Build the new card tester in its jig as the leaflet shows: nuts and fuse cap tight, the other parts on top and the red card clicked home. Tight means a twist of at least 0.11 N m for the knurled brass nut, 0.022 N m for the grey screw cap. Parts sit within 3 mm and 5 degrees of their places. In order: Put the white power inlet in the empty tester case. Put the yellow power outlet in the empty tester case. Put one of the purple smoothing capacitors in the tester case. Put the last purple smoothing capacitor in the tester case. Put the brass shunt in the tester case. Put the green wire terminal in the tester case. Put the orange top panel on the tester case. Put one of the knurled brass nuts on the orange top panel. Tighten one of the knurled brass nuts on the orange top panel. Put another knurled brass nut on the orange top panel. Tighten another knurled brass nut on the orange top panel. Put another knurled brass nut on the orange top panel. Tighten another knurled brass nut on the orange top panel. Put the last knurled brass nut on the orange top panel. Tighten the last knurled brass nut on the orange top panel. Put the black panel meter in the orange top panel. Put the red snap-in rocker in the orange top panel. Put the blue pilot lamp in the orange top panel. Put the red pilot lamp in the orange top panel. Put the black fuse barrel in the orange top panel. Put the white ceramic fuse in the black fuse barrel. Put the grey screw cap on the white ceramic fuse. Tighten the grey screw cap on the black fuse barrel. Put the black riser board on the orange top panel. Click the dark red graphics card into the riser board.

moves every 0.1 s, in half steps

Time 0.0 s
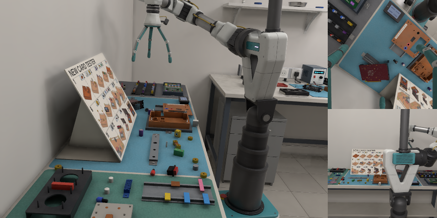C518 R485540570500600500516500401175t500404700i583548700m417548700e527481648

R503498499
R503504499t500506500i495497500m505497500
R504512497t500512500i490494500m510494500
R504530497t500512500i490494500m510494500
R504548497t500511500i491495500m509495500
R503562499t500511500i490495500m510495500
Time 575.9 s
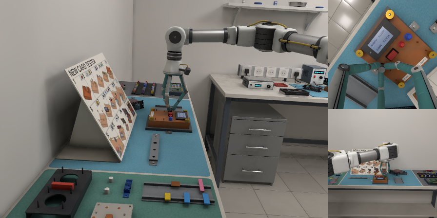C518 R511584519500600499401500483010t500489698i507506698m487504699e601506520

Rt500508498i488496496m516491493
Rt500502500i496499499m505497499
Rt500499500i500501500m499500500
R503500499t500499500i501501500m499500500
R503500499t500498500i501501500m498500500
Rt500497500i501501500m498500500
Ri501501500m498501500
Ri501501499
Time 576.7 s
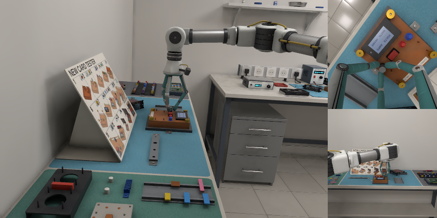C518 R511584520500600499401500483017t500485698i510508699m483506700e601506520

Rt500501500
hold
Rt500499501i503501501m500501500
Rt500497501i504501501m501502500
R502494496t500497501i505501501m501503500
R502488496t500497501
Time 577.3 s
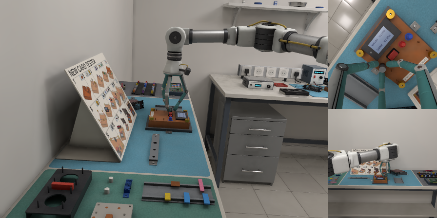C518 R511584520500600499401500483021t500484699i514509699m484508700e601506520

R502478496
R502464496t500499500
R502456496
R501458498
R501466498
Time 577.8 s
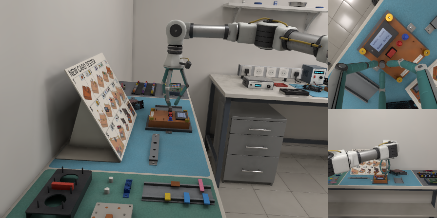C518 R511578520500600499401500483023t500482699i515510699m484509700e601503519

hold
R502488496
hold
hold
hold
R501502498t500503500i498498500m504498500
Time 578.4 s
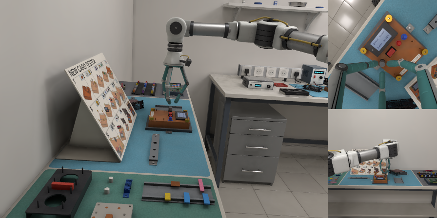C518 R511576520500600499401500483023t500482699i515510699m484509700e601503519

R500506500t500505500i497497500m505497500
R500510500
R500510500502496501500t500505500i497498500m505497500
R501506498502476501500t500505500i496498500m505497500
R501502498502448501500t500505500m505497500
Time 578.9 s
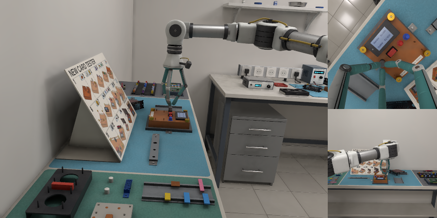C518 R511578520500600500402500480009t500489699i511506699m491505700e601503519

R502498496500414500500t500505500i496498500m505497500
R504498497500388500500t500505500i496498500m505497500e492502498
R504498497500370500500t500505500
R503496499500364500500i496498500
R502496496500362500500i496498500
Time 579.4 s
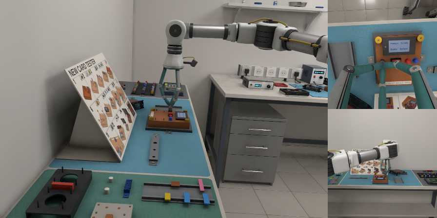C518 R511578520500600500455500411000t500495700i506504700m495503701e601504519

R501498498500362500500i496497500
R502498496502362501500t500505498i496498498m507496497
R502496496502362501500t500507497i494497497m509495496
R504496497500362500500e496500498
R501496498500362500500t500506498
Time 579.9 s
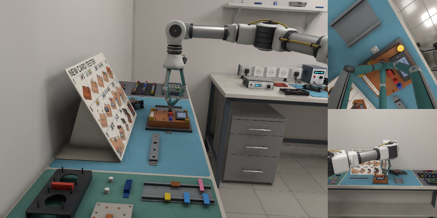C518 R511578520500600500543500410000t500496700i506504700m496504700e601505519

R501496498500362500500
R502496496500364500500
R504496497500364500500
R504498497500362500500m507495497
R501498498499362502500t500505498
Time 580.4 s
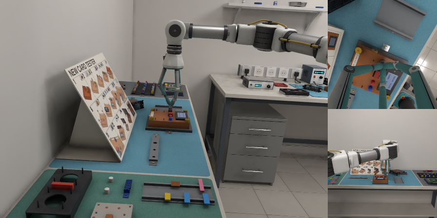C518 R511578520500600500600500499000t500496700i506504700m496504700e601505519

R502498496500362500500
R501498498500362500500i495496498e495502497
R502496496500362500500
R502494496499362502500
R504496497500362500500
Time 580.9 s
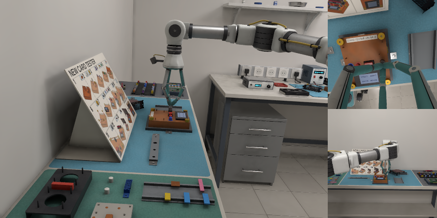C518 R511578520500600500553500585000t500495700i506503700m496504700e600505519

R503498499500362500500t500505498m507496497
R501498498500362500500
R502496496500364500500
R502496496500364500500e501500498
R504496497500362500500
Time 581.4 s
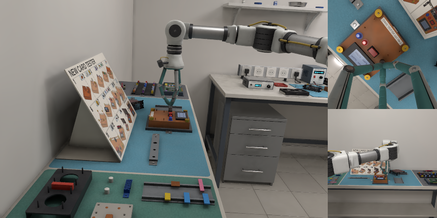C518 R511578520500600500456500590000t500495700i506503700m496504700e601506519

R501496498500366500500
R502496496500382500500t500504498
R502498496500406500500
R502502496500442500500m506496497
R502506496500472500500
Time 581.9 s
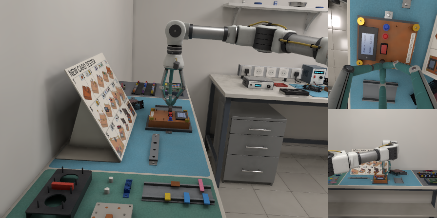C518 R511578520500600500408500539000t500495699i506503700m496503700e601507519

R502508496
R502506496
R502504496m506497497
R502502496
R502504496
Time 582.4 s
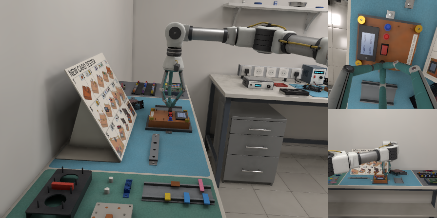C518 R511580520500600500407500537000t500495699i506503700m496504700e601507520

R504504497
R504508497
R503514499
R503516499t500510496i488493495m513493495
R503518499t500516493i480489490m521488490
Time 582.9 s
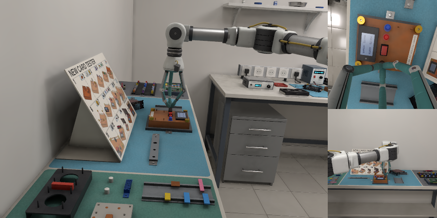C518 R511581520499600500407499537000t500495699i505503699m496503699e601508520

Rt500518493i479488490m522487490
hold
Ri480489491
Rm522487490
Rt500518494m522486490
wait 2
R503520499
R503524499
R503528499
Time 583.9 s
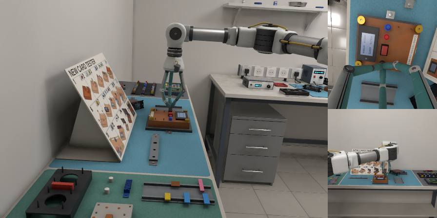C518 R511581520500600500407499537000t500497699i505503699m496503699e600508519

R503532499
hold
hold
hold
R503530499
R503526499
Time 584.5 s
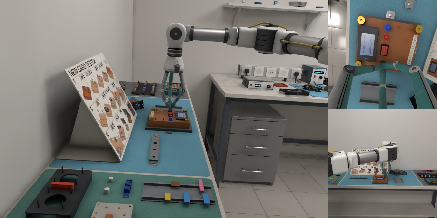C518 R511581520499600500407499537000t500497699i505503699m496504699e600508519

R503520499
R503516499
R503512499
R503510499
hold
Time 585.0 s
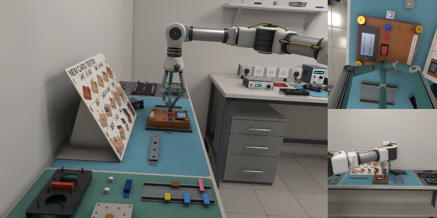C518 R511581520500600500407500537000t500497699i505503699m496503699e600508519

hold
hold
R503510499500506500500
R503510499500544500500
R503510499500586500500e500498500
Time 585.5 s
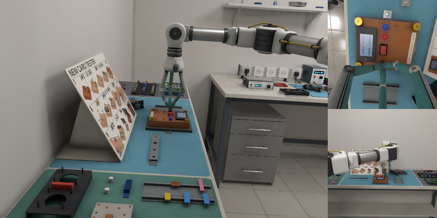C518 R511581520500600500413500549000t500497699i505503699m497504699e601508520

R503510499500618500500
R504510497500622500500t500517493
R504510497498590499500
hold
hold
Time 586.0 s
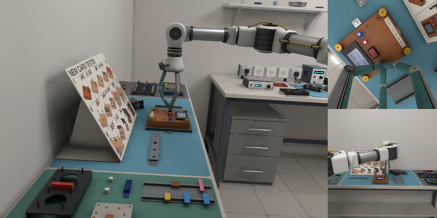C518 R511581520499600500460500591000t500497699i505503699m497504699e601507520

R504510497501504498500
hold
hold
R504510497500524500500
R504510497500552500500
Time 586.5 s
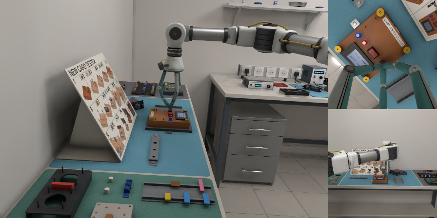C518 R511581520499600500466500594000t500497699i505503699m497504699e601507520

R504510497500586500500
R504510497499608497500
R503510499499624497500
R503510499498630499500
R504510497500632500500e496500500
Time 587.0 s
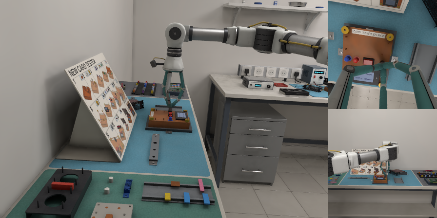C518 R511581520500600500545501589000t500497699i506502699m498504699e600507519

R504510497500632500500e500496500
R504510497501632498500
R504510497501632498500
R504510497501632498500
R503510499500630500500
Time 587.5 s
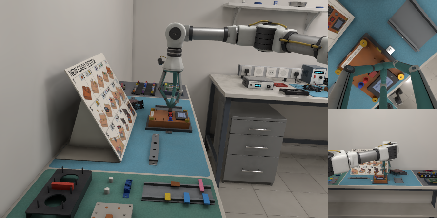C518 R511581520500600500599500514000t500497699i506502699m498504699e601506519

R504510500500614500500
R504510500498592499500
R505510498499556497500
R504510497501528498500
hold
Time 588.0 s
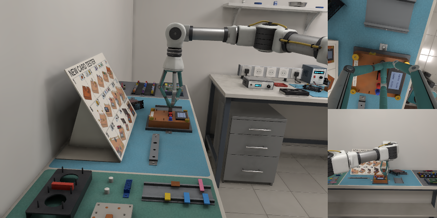C518 R511581520500600500593500464000t500497699i506502699m498504699e601506519

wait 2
R503514499
R504516500
R504518500
R504522500498504499500
R504522500498524499500
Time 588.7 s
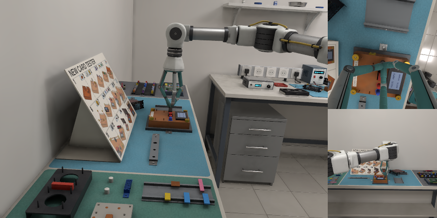C518 R511581520499600500593501463000t500497699i506502699m498505699e601506519

R504522500499548497500
R504522500501570498500
R504522500501580498500
R504522500501586498500e500502500
R504522500499588497500
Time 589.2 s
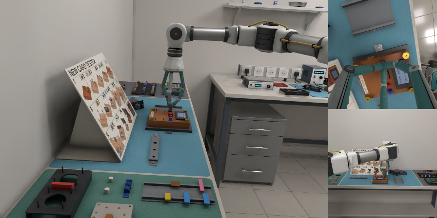C518 R511581520499600500567501425000t500497699i506501699m499505699e601506520

R504522500499584497500
R504522500499578497500
R504522500499568497500
R504522500499558497500
R504522500501540498500
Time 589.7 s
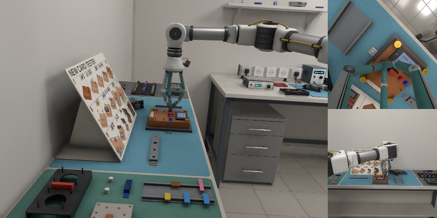C518 R511581520499600500518500402000t500497699i507500698m500505698e600506519

hold
hold
hold
hold
R504514500
R504506500
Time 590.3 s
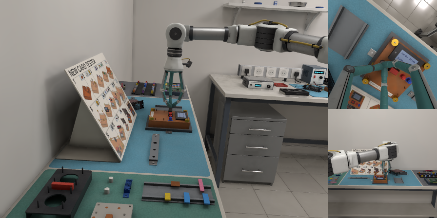C518 R511581520499600500509500400000t500497699i507500698m500505698e600506519

R504498500
R504490500
R504490497
hold
hold
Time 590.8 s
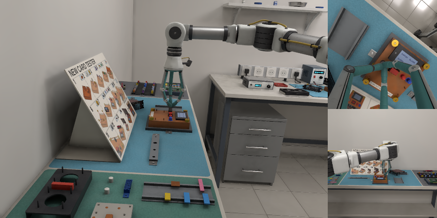C518 R511580520500600500509500400000t500497699i507501699m500506699e601505519

hold
hold
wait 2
R504486497t500514494i481492491m516485491
R504476497t500502498i492499496m503492496
R502466496t500489500i505506500m489500500
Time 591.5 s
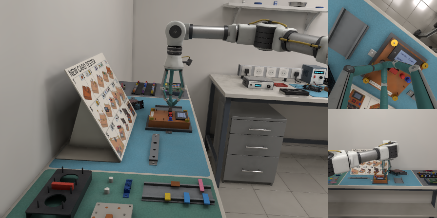C518 R511578520500600500509500400000t500496699i507501699m499505699e601504519

R502466496t500485501i509509501m485504501
R501476498
Rm493504501
Rt500499500
hold
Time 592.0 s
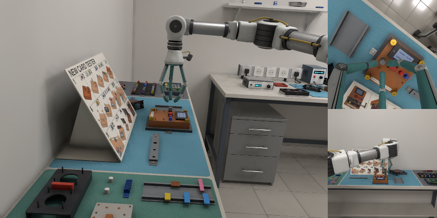C518 R511574520500600500509500400023t500482700i515510700m484509700e601503519

hold
Rt500501500i500499500m501500500 B500499500
B501495501
B503488503
B505481505
R503502504 B506474506
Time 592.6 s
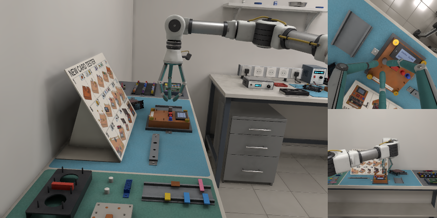C518 R509574522500600501510501401022t500483699i516509700m485509700e600503523

B507468507
B509463508
B510458509
B511453511
B512448512
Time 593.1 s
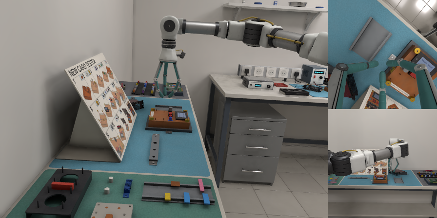C518 R504574539500600500513500401022t500483699i516509700m485509700e594503542

B514444513
B515440513
B516437514
B516435515
B516433516
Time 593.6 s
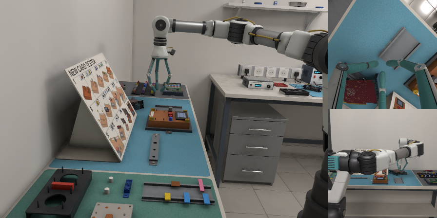C518 R494574564500600500518500402022t500483699i516509700m485509700e584503571

B517431516
B517430516
B517430516
B517430516
B517431515
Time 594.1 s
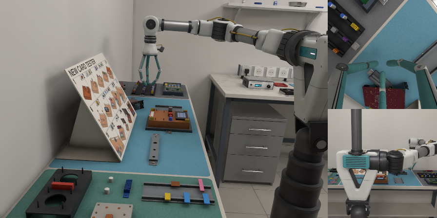C518 R483574589500600500523500403022t500483699i516509700m485509700e570503604

B516433515
B516435515
B515438514
B514441513
B513445513
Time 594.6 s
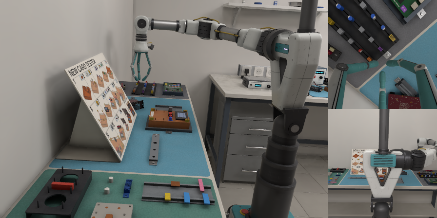C518 R469574615500600500528500404022t500483699i516509700m485509700e557503634

B513449512
R502496496500500500500 B511454510
B510460509
B508465508
B507471507
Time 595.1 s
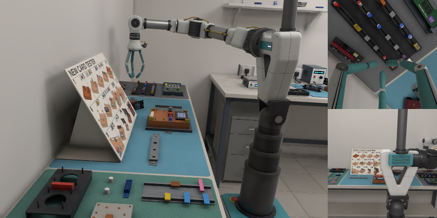C518 R458574634500600500532500405022t500483699i516509700m485509700e546503654

B505477505
B504484504
B502490502
hold
hold
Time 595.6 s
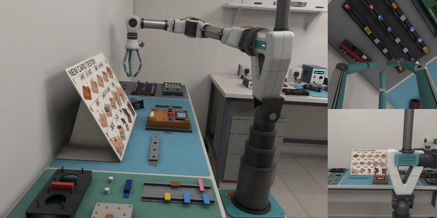C518 R455574639500600500533500406022t500483699i516509700m485509700e542503660

hold
hold
hold
R502496501
R500486504499498502500
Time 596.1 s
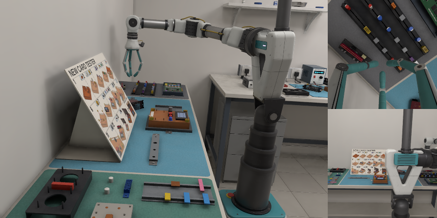C518 R455574639500600500533500406022t500483699i516509700m485509700e542503660

R493476510499494502500
R483480525499486506500
R469494538500480509500
R455516556501470512500
R445530566502464514500
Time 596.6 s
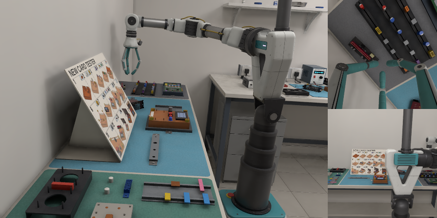C518 R451572644497600499541501409022t500483699i516509700m485509700e541503660

R447538567502464514500
R453538559502468514500
R469538542501478512500
R480536526501486507500
R493524510
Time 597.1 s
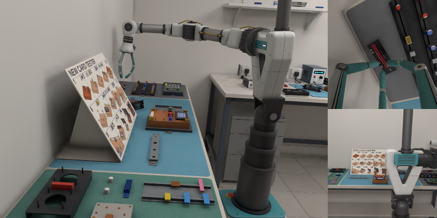C518 R439581657488599498561505421022t500483699i516509700m485509700e539508658

R499510502501498503500
hold
hold
hold
hold
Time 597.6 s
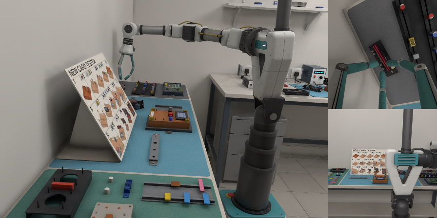C518 R439583657487599498562506421022t500483699i516509700m485509700e539509658

hold
hold
R504496497
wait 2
R503508495
R501520494
R500534491
R499538493
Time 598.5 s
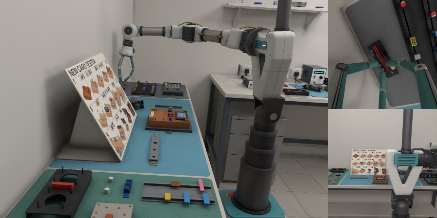C518 R439586657487599498562506421022t500483699i516509700m485509700e538511658

R498538495
R497532496
R500524496
R502516496
R501506498
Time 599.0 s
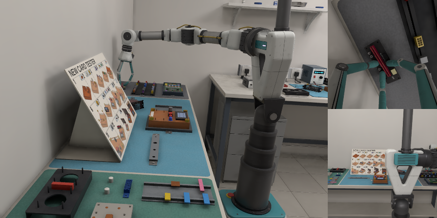C518 R438593656487599498562506421022t500483699i516509700m485509700e537514657

hold
hold
R504500497
hold
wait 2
Rt500503500i498500501m503498500
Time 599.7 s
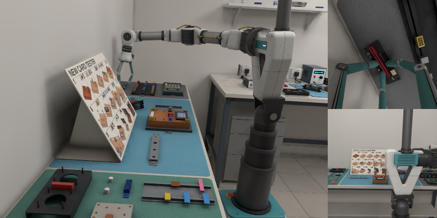C518 R438594656487599498562506421021t500483699i514508699m485509700e537514656

Rt500505500i496498501m505497500
Rt500505500
Rt500502499i499499499m503499499
Rt500507498i494496498m508496497
Rt500510497i489494496m513493495
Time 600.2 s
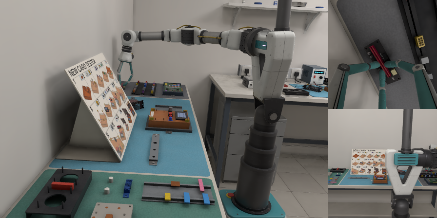C518 R438594656487599498562506421013t500487699i511506699m489506699e537514656

Rt500508498i491495497m510494497
R503494499t500504499i493497498m507497498
R503488499
R503480499i492497497m506499498
R504474497i491496497
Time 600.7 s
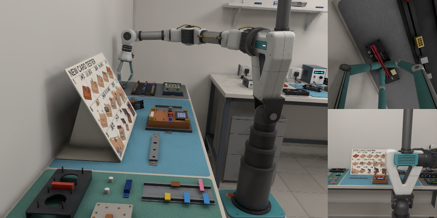C518 R438592656487599498562506421008t500490699i511505699m491504699e537514656

R504474497
R504478497m506500498
hold
hold
hold
R504488497
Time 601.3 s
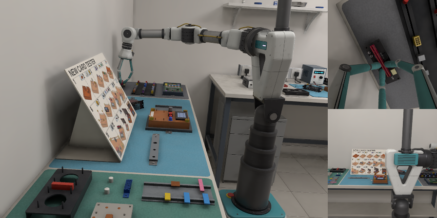C518 R438589656487599498562506421008t500490699i511505699m491505699e538512657

R502476496
R503458495
R504444493502498501500
R510434480503490499500
R519432465503480499500
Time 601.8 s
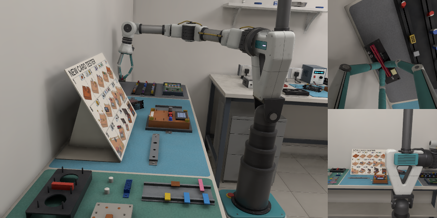C518 R438580655487599498564507423008t500490699i511505699m491505699e538509657

R528442438504466497500
R537456416506452497500t500502499i490496496m506500498
R546472395509440496500e508484506
R552484383509432496500e506488505
R556492376507428495500e502492501
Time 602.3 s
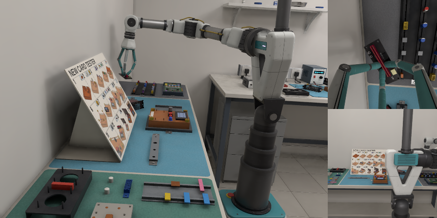C518 R446573636490599499588509454008t500490698i511505699m491505699e541504659

R558496372507426495500e496496495
R556498371505426494500e490494488
R556498371505426494500
R555496373505426494500
R555498373505426496500
